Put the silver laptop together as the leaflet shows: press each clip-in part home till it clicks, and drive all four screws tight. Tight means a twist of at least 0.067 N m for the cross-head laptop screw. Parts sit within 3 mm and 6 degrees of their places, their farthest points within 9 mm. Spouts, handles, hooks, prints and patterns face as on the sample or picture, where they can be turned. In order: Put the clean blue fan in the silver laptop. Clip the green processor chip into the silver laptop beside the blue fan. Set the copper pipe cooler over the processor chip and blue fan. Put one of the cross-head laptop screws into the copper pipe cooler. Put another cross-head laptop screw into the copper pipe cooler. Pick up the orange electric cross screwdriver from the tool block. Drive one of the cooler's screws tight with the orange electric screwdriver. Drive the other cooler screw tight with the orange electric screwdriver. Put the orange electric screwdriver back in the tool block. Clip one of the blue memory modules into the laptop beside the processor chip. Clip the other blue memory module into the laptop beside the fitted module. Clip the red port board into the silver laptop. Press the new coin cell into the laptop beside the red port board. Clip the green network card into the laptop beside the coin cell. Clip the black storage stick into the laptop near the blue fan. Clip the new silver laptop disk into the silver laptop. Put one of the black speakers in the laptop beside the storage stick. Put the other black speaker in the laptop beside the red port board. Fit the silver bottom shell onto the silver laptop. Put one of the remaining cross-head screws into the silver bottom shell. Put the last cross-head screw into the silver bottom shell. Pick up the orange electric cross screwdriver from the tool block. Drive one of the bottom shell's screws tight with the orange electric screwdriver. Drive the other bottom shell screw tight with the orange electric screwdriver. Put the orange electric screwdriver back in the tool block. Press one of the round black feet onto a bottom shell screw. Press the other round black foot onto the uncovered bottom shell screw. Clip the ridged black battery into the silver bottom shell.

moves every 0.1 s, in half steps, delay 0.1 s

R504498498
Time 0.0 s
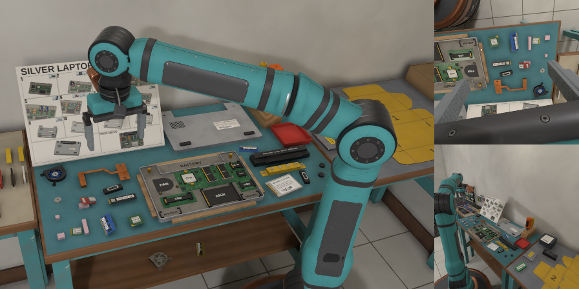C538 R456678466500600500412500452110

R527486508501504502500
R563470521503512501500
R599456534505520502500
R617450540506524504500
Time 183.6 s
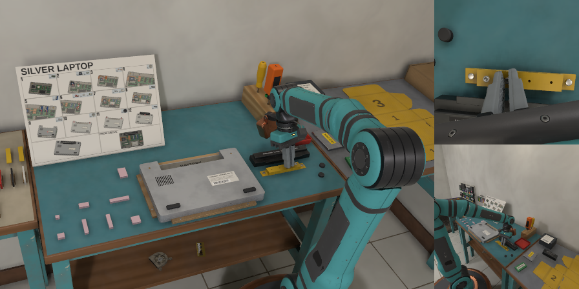C538 R584749539520594472419500441008

R499494498
R499470498
R493444499
R463432505
R427440511
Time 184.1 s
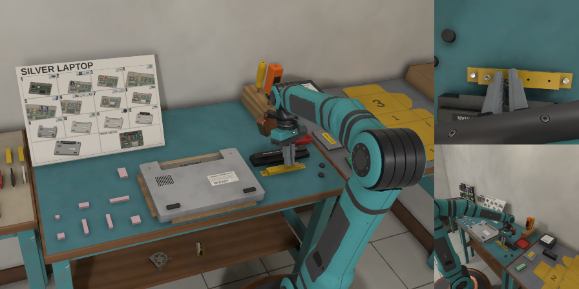C538 R583743539520594472419500441008

R397454518
R382464519
R378474519
R376484520
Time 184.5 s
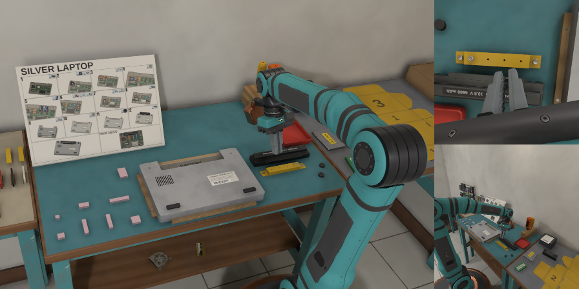C538 R567736542521594473420500440008

R376496520
R376504520
R378516519500502500500
R384524519
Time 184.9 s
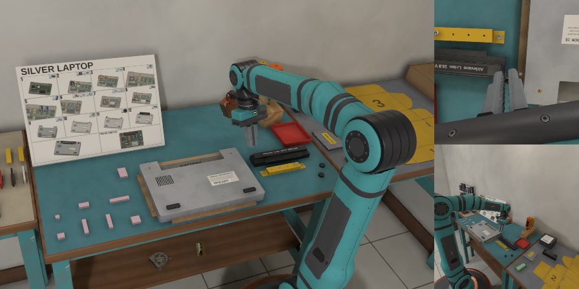C538 R546735546521594473420500440008

R419522513
hold
R489504500
hold
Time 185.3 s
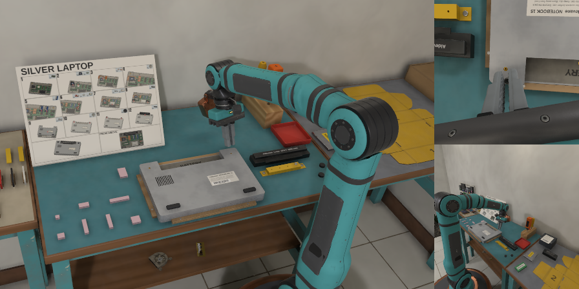C538 R533738548521594472419501441008

hold
hold
R507506495
R512514488
R517520484
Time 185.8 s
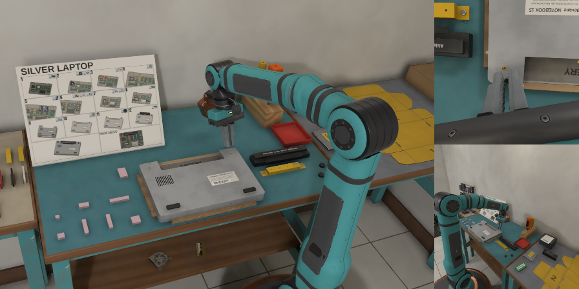C538 R533739548520594472419500441008

R519522483
R515518489
R508516494
R503514497
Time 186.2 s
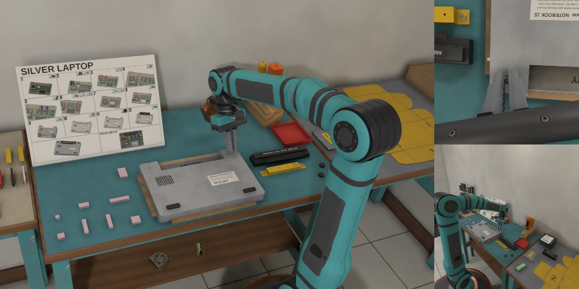C538 R536743546520594472419500441008

R499512498
R499508498
hold
hold
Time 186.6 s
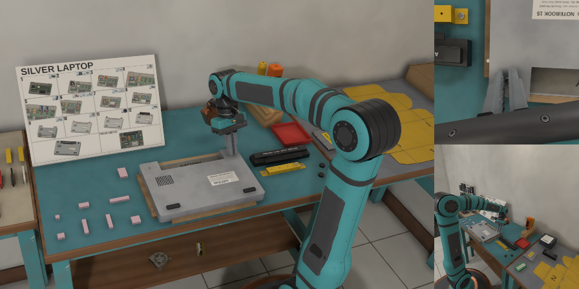C538 R536745546521594472419500441008

R502502499501500502510
R502502499501500502508
hold
hold
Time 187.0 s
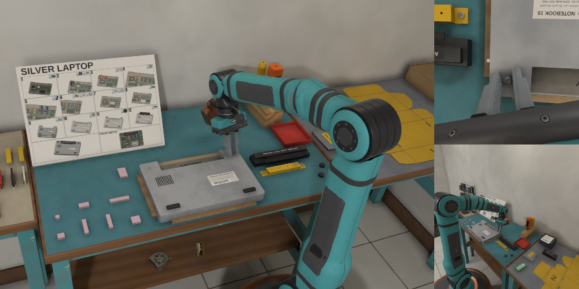C538 R536745546520594473419500441016

R499486498
R499458498
R524442496
R567450494
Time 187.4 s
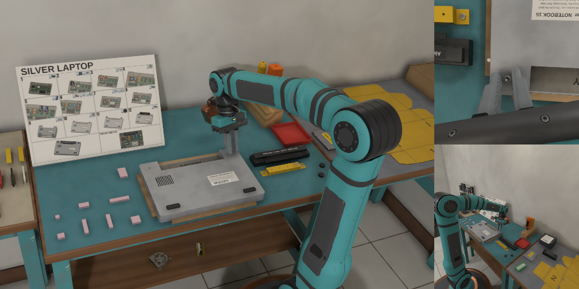C538 R536741546520594472419500441016

R606470490
R628484489
R634490489
R634494489
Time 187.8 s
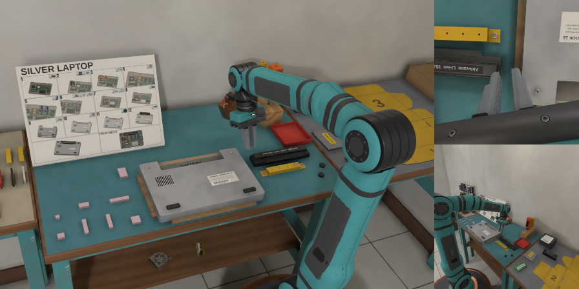C538 R555736544519594472419499441016

R634500489
R634508489
R632522490
R626538490
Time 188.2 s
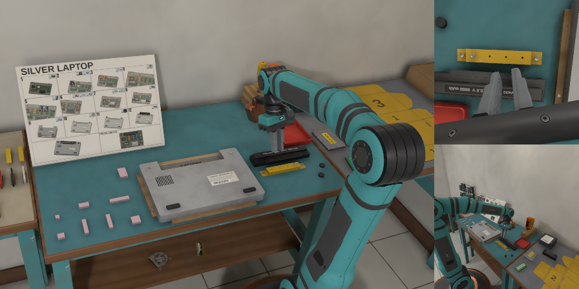C538 R577737542519594472419499441016

R603540491
R562528493
hold
hold
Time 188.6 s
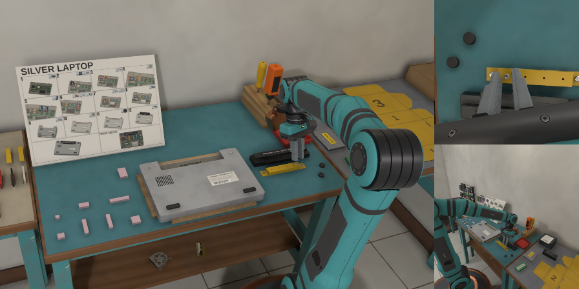C538 R590742541519594472419499441016

hold
R502520499
R502536499
R502540499
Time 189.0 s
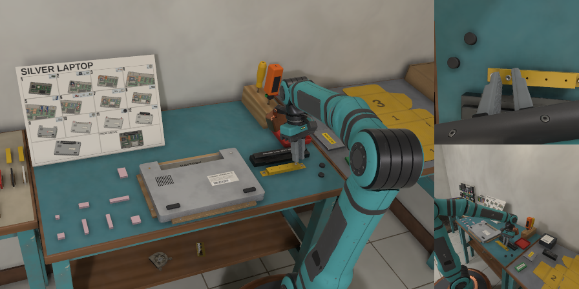C538 R591744541520594473419500441016

R502524499
R502508499
hold
hold
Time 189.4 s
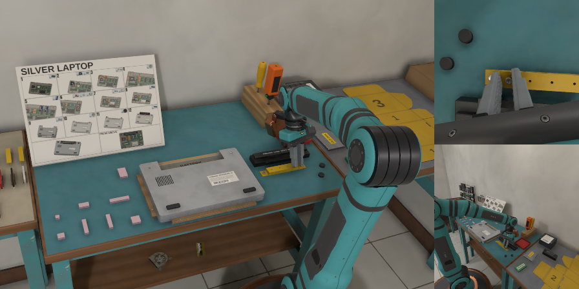C538 R591749542520594473419500441016

R499498498500500500484
hold
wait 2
R499494498
R499470498
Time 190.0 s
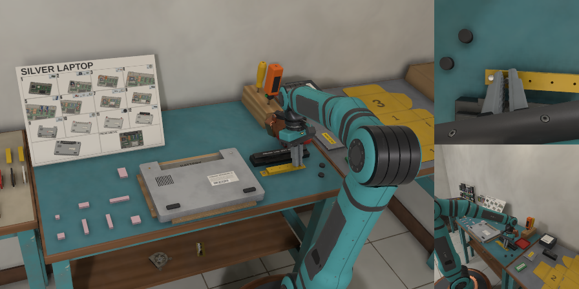C538 R591749542520594472419500441008

R492444497
R457438492
R418448485
R386466481
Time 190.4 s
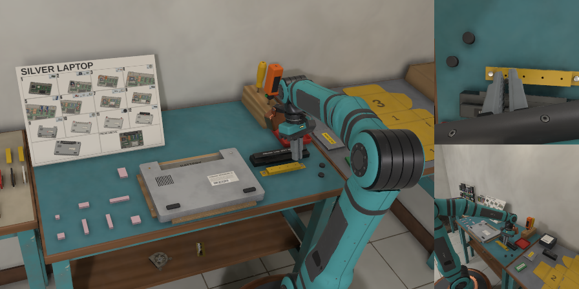C538 R585740541520594473419500441008

R371472478
R367476478
R366478476
R367482478
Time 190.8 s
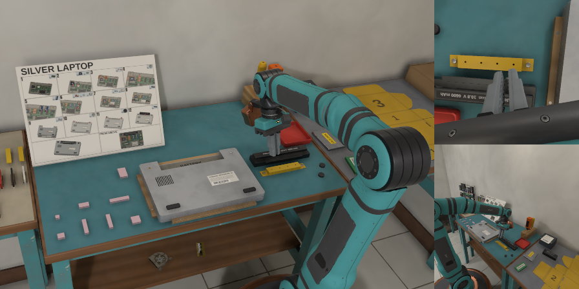C538 R564736538521594473419501441008

R366484476
R366486476
R366488476
R367492478
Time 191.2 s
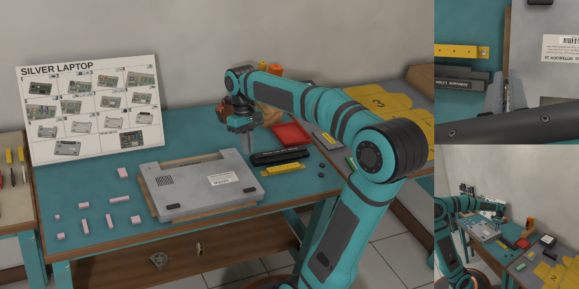C538 R541734534521594473419501441008

R365492479
R365496479
R365498479
R366502476
